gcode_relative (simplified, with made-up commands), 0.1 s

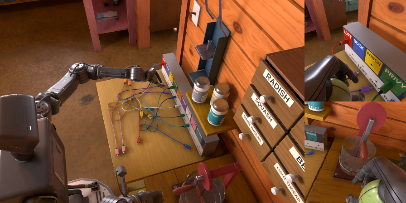R 399 -219 254, 9 37 -93, 97 -23 0, 12, tips 15 28 124, 15 66 125, 7 44 74, -10 40 66, -22 40 59. L 643 403 112, 53 -24 -82, -30 -95 9, 12, tips 15 -28 125, 15 -66 126, 6 -44 74, -10 -40 66, -22 -39 59. Base. Camera 318 -480 1125, 19 59 -78, 96 -29 1

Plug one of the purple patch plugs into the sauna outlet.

T2 G91 G1 X-0.9 Y6.8 Z-11.8 A1.4 B-1.0 C-2.1 S12.0
